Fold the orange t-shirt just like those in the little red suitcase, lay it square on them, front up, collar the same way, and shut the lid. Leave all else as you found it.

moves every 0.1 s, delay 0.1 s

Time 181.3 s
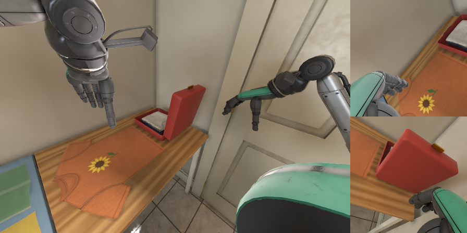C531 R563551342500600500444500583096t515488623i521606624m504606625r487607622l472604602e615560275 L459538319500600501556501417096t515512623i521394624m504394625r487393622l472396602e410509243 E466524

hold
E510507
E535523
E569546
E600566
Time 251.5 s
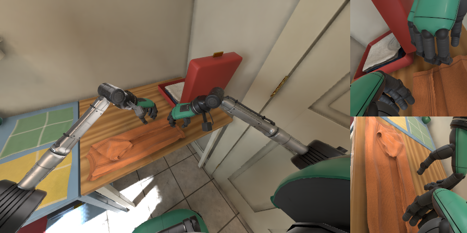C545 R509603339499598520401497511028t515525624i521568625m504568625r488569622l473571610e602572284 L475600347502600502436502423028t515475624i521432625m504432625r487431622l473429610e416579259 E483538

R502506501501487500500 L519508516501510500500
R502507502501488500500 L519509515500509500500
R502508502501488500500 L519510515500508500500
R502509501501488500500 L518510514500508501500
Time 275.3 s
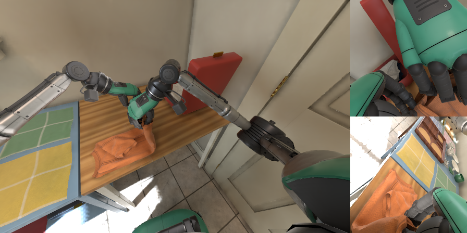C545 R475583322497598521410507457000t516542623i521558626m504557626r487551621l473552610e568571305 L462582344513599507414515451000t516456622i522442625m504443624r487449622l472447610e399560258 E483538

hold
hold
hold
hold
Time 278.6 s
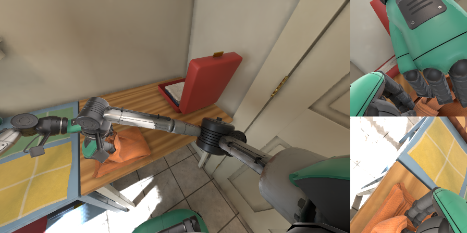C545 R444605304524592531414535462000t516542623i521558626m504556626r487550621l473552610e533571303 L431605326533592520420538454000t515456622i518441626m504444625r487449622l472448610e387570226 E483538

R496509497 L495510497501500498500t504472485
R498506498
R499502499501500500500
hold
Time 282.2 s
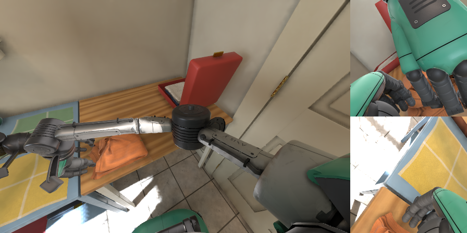C545 R425612292529590533416540463022t515529624i521566625m504565625r487566621l472568609e513556300 L412612315537591521421542455022t515472624i521435625m504435625r487434622l472432610e384567215 E483538

R491491495 L491492494
R492489495 L492490495
R493487496e493487499 L493488497
R495486497e494483501 L495486498
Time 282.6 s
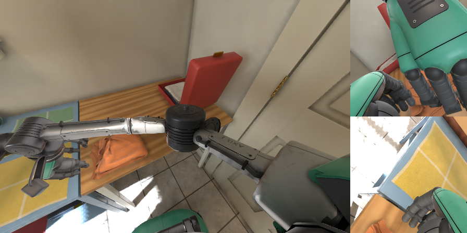C545 R421608290529590533416540463022t515529624i521566625m504565625r487566621l472568609e509554298 L408608312537591521421542455022t515472624i521435625m504435625r487434622l472432610e383565213 E483538

R497486499e497485502 L497486498
R499488499 L499488499
R500493499 L500493500
hold
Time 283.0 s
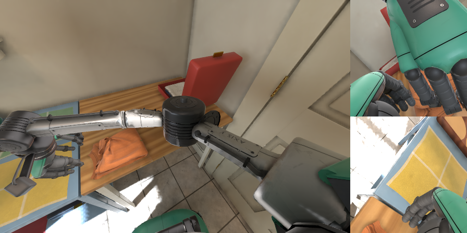C545 R420603290529590533416540463022t515529624i521566625m504565625r487566621l472568609e507549298 L407603312537591521421542455022t515472624i521435625m504435625r487434622l472432610e381563212 E483538

hold
hold
hold
Le505511499
L501499500501500500500e510520500
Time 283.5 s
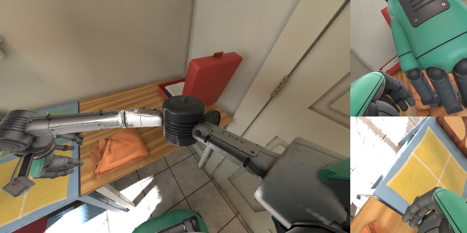C545 R420603290529590533416540463022t515529624i521566625m504565625r487566621l472568609e507549298 L407603312537591521421542455022t515472624i521435625m504435625r487434622l472432610e381563212 E483538

Le513524501
Le514524503
Le516525505
Le517525506
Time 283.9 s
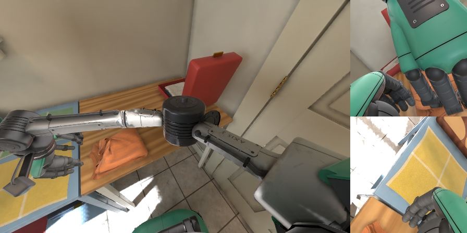C545 R420603290529590533416540463022t515529624i521566625m504565625r487566621l472568609e507549298 L407603312537590521421543455022t515472624i521435625m504435625r487434622l472432610e386572213 E483538

R502498502t500494500i500505500m500506500r500506500l500505500 L498498499500498500500t500504500i500496500m500496500r500496500l500496500e515520503
R506496505499500501500t500488500i500511500m500511500r500511500l500511500 L495496496500495500500e509512495
R510493508498500501500t500484500i500516500m500515500r500515500l500514500 L492492494500492500500e504505487
R512492509497500501500t500486500i500514500m500514500r500513500l500514500e514492513 L491491492501491500500
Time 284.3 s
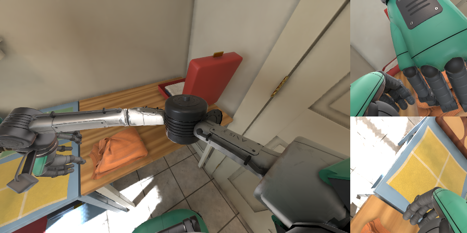C545 R421602291528591532416539463037t515521624i521573625m504573625r487573621l472576610e509549299 L406602311536590523424543451028t515475624i521432625m504431625r487431622l472429610e392580213 E483538

R513492510497500501500t500491500r500509500e515489514 L491491492501491499500
R514492511497501501500e516493512 L490491492501490499500
R514492511497501501500e518498511 L490491491501489499500
R514492512497501502500e517497511 L490491490501488499500
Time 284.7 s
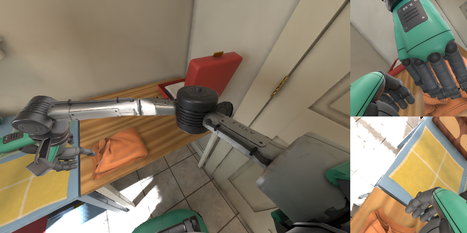C545 R427599295527592528415536462059t515510624i521584625m504584625r487584621l472587610e515546304 L401598308533590530432544442030t515476624i521431625m504431625r487430622l472428610e392580205 E483538

R514494512496500502500e517493511 L490491490501487499500
R514494513496500501500e517491510 L490491491501487499500
R513496514496501501500e516496508 L491492490501487498500t500505500i500495500m500495500r500495500l500495500
R513498515497501501500 L491494490502487498500
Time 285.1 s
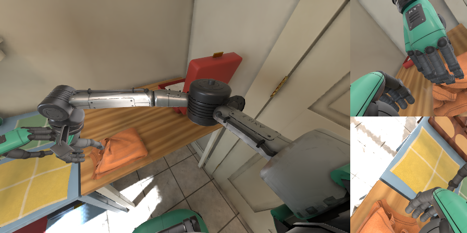C545 R432597300525594523414532460060t515510624i521584625m504584625r487585621l472587610e522544309 L397595304528589537445546431030t515476624i521431625m504431625r487430622l472428610e394580196 E483538

R512499515497501501500 L492493490503486499500
R512500515497500501500 L492494490503486500500i500498500
R512500515497500502500 L493494490503486500500
R512500515 L493494490503486499500
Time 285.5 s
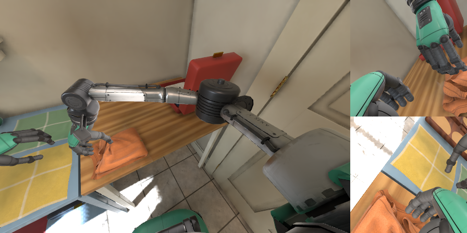C545 R437596307523596519413529460060t515510624i521584625m504584625r487585621l472587610e529545312 L393592300521586545460550423039t515480624i521426625m504426625r487425622l472423610e400582187 E483538

R511500516498500501500 L493494490503485499500
R510500516498500501500 L493494490503485499500
R510500516497501502500 L494494490504486500500
R510501515 L494495490504486500500
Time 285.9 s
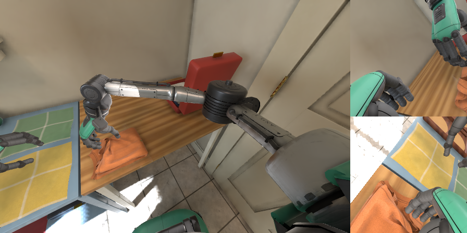C545 R441597313521597516412526459060t515510624i521584625m504584625r487585621l472587610e534546313 L390589296512584553478554419040t515481624i521426625m504426625r487425622l472423610e407584179 E483538

R509502515498500501500 L495496491503486500500
R508502515498500501500 L495496491503487500500
R507502515498500502500 L496496492503488499500
R507502515498500501500 L497497492503488499500
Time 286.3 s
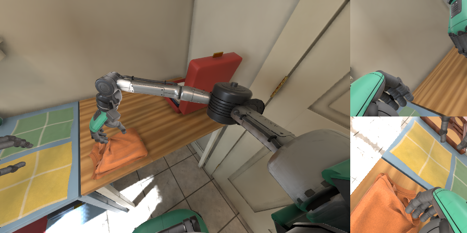C545 R445597319519597513412522459060t515510624i521584625m504584625r487585621l472587610e538548314 L387588293501581559494559419040t515481624i521426625m504426625r487425622l472423610e416586173 E483538

R506502514498500501500 L498498493503488500500
R505503512498500501500 L498498493503488500500
R504503512498500501500 L498498494503489500500
R504503512499500501500 L498499494502490500500
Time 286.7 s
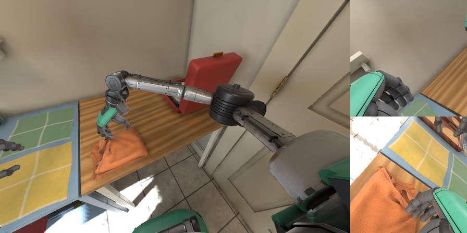C545 R447599325517598510411520458060t515510624i521584625m504584625r487585621l472587610e540549314 L385587290491578561508562422040t515481624i521426625m504426625r487425622l472423610e425588170 E483538

R503503511499500501500 L499499495502491499500
R503503510499501501500 L499500495502492499500
R502502507 L500499497502494500500
Re500497501
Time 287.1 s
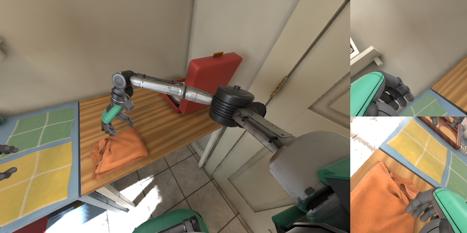C545 R448600329516598508411518458060t515510624i521584625m504584625r487585621l472587610e540550314 L385586288484577562519564426040t515481624i521426625m504426625r487425622l472423610e433591169 E483538

hold
hold
hold
R499503500500499499500
R498506500501499498500
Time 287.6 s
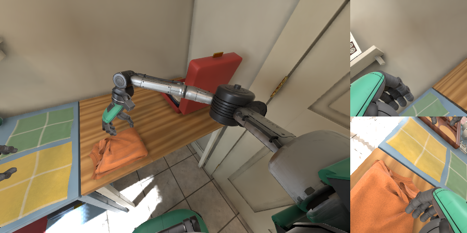C545 R448600330516598508411518458060t515510624i521584625m504584625r487585621l472587610e541549314 L385586288483576563519565426040t515481624i521426625m504426625r487425622l472423610e435592170 E483538

R497508499501499497500
R497508499501500497500
R496508499502500497500
R496509499502500496500
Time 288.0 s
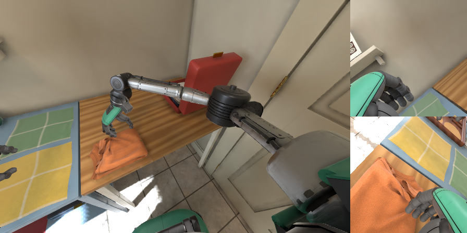C545 R448603329519598509412521458060t515510624i521584625m504584625r487585621l472587610e538550313 L385586288483576562519565426040t515481624i521426625m504426625r487425622l472423610e435592170 E483538

R495508498502499496500
R495507498502499496500
R494506498502499497500
R494506498501500497500
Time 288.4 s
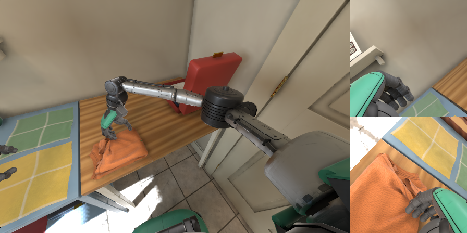C545 R446607329525596512414527458060t515510624i521584625m504584625r487585621l472587610e533550312 L385586288483576562519565426040t515481624i521426625m504426625r487425622l472423610e435592170 E483538

R493506497501500498500
R492505496
R491504495
R490504494
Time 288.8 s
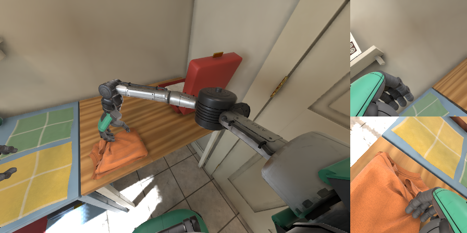C545 R443609328528595513415531458060t515510624i521584625m504584625r487585621l472587610e528550310 L385586288483576562519565426040t515481624i521426625m504426625r487425622l472423610e435592170 E483538

R490504494
R490503493
R489503493
R489503493
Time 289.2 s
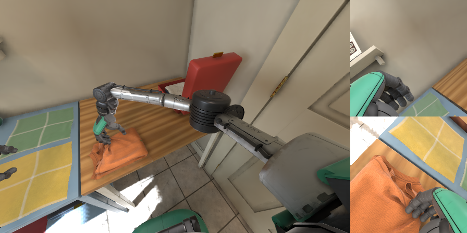C545 R439611325528595513415531458060t515510624i521584625m504584625r487585621l472587610e524551309 L385586288483576562519565426040t515481624i521426625m504426625r487425622l472423610e435592170 E483538

R489503493
R489502493
R489502493
R489502493
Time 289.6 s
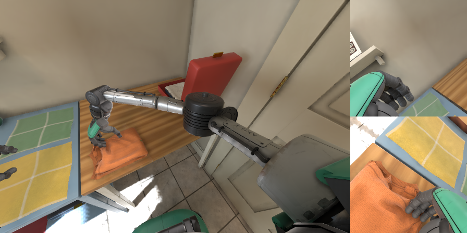C545 R434612323528595513415531458060t515510624i521584625m504584625r487585621l472587610e520551306 L385586288483576562519565426040t515481624i521426625m504426625r487425622l472423610e435592170 E483538

R489502494
R488502494
R488501493
R488501492
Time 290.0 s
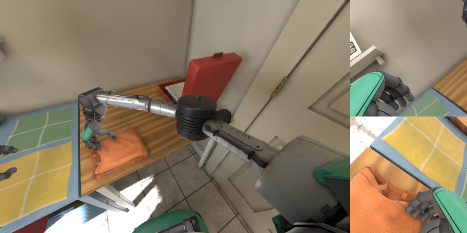C545 R429613320528595513415531458060t515510624i521584625m504584625r487585621l472587610e515551303 L385586288483576562519565426040t515481624i521426625m504426625r487425622l472423610e435592170 E483538

R488501493
R489501494
R491498495
R493496496
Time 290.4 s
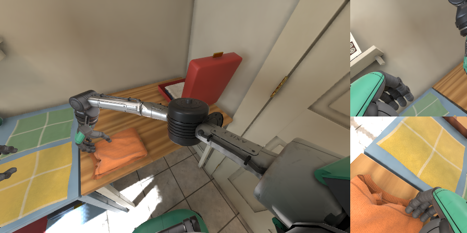C545 R424614317528595513415531458060t515510624i521584625m504584625r487585621l472587610e509551299 L385586288483576562519565426040t515481624i521426625m504426625r487425622l472423610e435592170 E483538

R494492496 L500500500
R495489497
R496487497
R497487498e498491501
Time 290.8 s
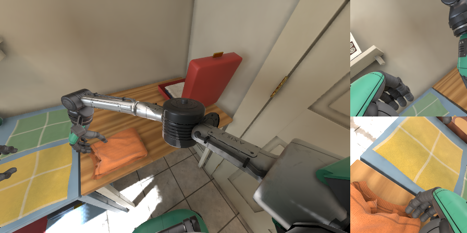C545 R422611316527595513415531458060t515510624i521584625m504584625r487585621l472587610e507549298 L385586288483576563519565426040t515481624i521426625m504426625r487425622l472423610e435592170 E483538

R499489499e499491503
R501490501
R503491502
R504491502
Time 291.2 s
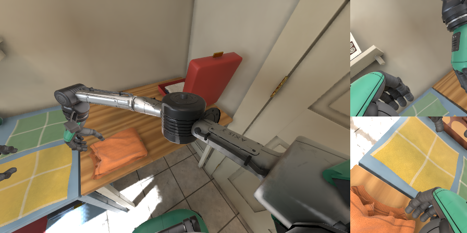C545 R421606315527595514415531458060t515510624i521584625m504584625r487585621l472587610e507546298 L385586288483576562519565426040t515481624i521426625m504426625r487425622l472423610e435592170 E483538

R505492502
R505493503
R505493503
R506493504
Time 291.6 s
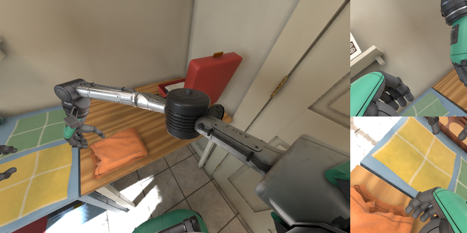C545 R423603316527595514415531458060t515510624i521584625m504584625r487585621l472587610e509545301 L385586288483576563519565426040t515481624i521426625m504426625r487425622l472423610e435592170 E483538

R506493504
R506495503
R505497502
hold
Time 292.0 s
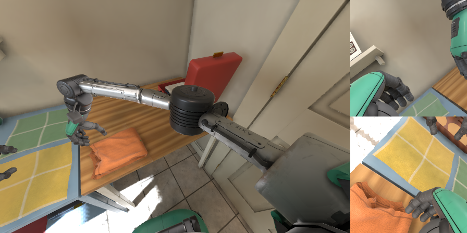C545 R425600318527595514415530458060t515510624i521584625m504584625r487585621l472587610e512544303 L385586288483576563519565426040t515481624i521426625m504426625r487425622l472423610e435592170 E483538

hold
hold
R503500500499500501500t500495500i500505500m500505500r500505500l501502500
R506500499498500502500t500490500i500510500m500510500r500510500l501507498e511499508
R508500500498499504500t500485500i500514500m500514500r500512500l500511496e516498511
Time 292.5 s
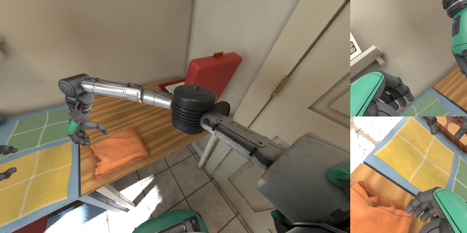C545 R426600318527595513414530458061t515509624i521585625m504585625r487586621l472588610e513545304 L385586288483576563519565426040t515481624i521426625m504426625r487425622l472423610e435592170 E483538

R509500499498499504500t500489500r500510500l500510496e517499511
R510500499498499504500r500506500
R510501499498500504500m500502500
R510502499497500505500
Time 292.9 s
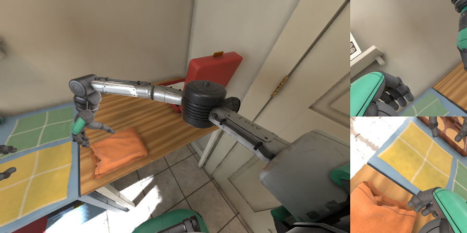C545 R430600317522597511414524456089t515495624i521599625m504598625r487599621l472599605e520544308 L385586287483576562519565426040t515481624i521426625m504426625r487425622l472423610e435592170 E483538

R510503498497499505500
R510503498497499505500
R510504498497499506500
R510505498497500506500
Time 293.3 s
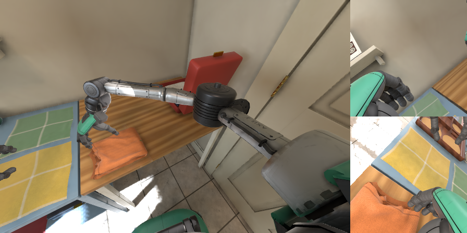C545 R433601316515599507412516455090t515494624i521599625m504599625r487599621l472599605e528547311 L385586287483576563519565426040t515481624i521426625m504426625r487425622l472423610e435592170 E483538

R509504499497500506500
R508505498497499505500
R508506498497499505500
R507508497497499504500
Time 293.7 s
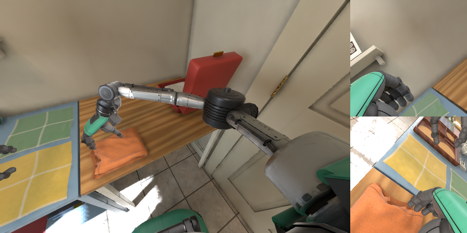C545 R437603316506600503412507454090t515494624i521599625m504599625r487599621l472599605e536552312 L385586287483576563519565426040t515481624i521426625m504426625r487425622l472423610e435592170 E483538

R507509498497499504500
R506511498498499504500
R505512498498499503500
R504512498498499503500
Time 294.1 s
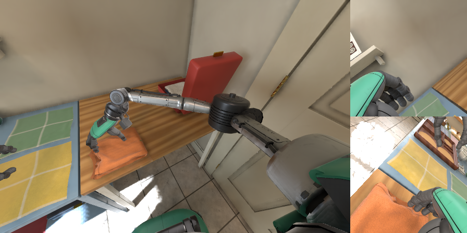C545 R439607314500600500412500452090t515494624i521599625m504599625r487599621l472599605e541556312 L385586287483576563519565426040t515481624i521426625m504426625r487425622l472423610e435592170 E483538

R503511499
R501510499
R500509500500500501500
R500509500
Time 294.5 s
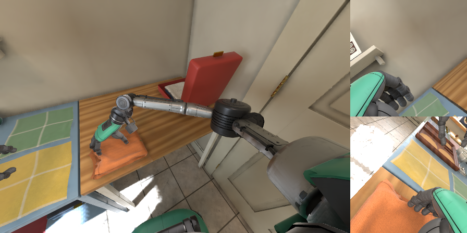C545 R440611314497600498413496451090t515494624i521599625m504599625r487599621l472599605e543559311 L385586287483576562519565426040t515481624i521426625m504426625r487425622l472423610e435592170 E483538

R500508500
hold
hold
hold
